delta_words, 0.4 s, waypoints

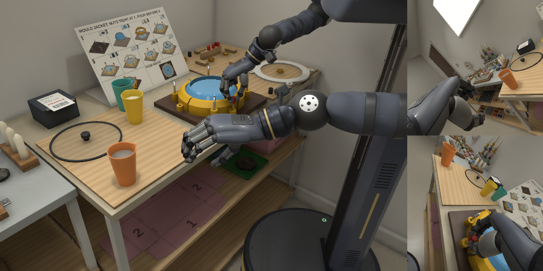R 98 508 969, 0 100 -1, -100 0 -6, 7, tips 15 35 125, 24 57 125, 5 57 125, -10 43 55, -22 42 51. L -3 404 518, -50 87 1, 86 50 -2, 44, tips 15 -18 124, 21 -76 125, 4 -77 125, -12 -77 121, -27 -78 109. Base. Camera 1396, 0 56 83, 100 1 0

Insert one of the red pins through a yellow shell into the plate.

R right 1 up 1 near 1 tipaway 0 close 1t500499500i500501500m500501500r500499500l501499501 L right 0 open 1t500500500i500500500m500500500r500500500l500500500 B500500500
